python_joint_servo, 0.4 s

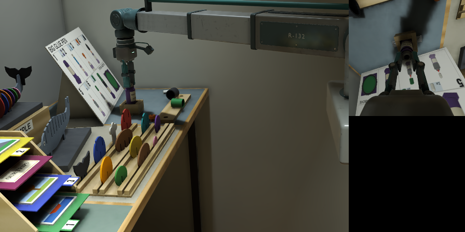R joints 31 91 211 211 1 -91 -21, 808 -453 115, 1 0 -100, 17 98 1, 23. Torso joints 681. Base. Camera 259 1172 540, 22 -92 -32, -98 -21 -7
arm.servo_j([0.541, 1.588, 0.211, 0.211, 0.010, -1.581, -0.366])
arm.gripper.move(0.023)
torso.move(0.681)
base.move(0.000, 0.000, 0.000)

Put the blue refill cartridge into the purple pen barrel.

arm.servo_j([0.541, 1.587, 0.211, 0.211, 0.010, -1.580, -0.366])
arm.gripper.move(0.038)
